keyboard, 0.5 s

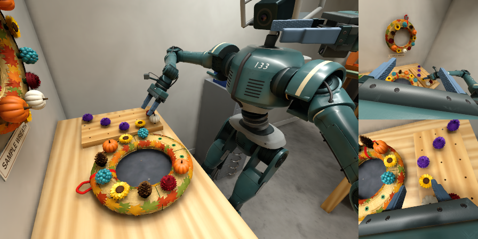R -137 369 695, -51 80 -32, -53 0 85, 65. L 199 3 356, -95 7 30, 29 -12 95, 110. Base. Camera 473, 3 51 86, 100 -5 0

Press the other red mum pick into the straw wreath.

R> a1 f14 w93 l1
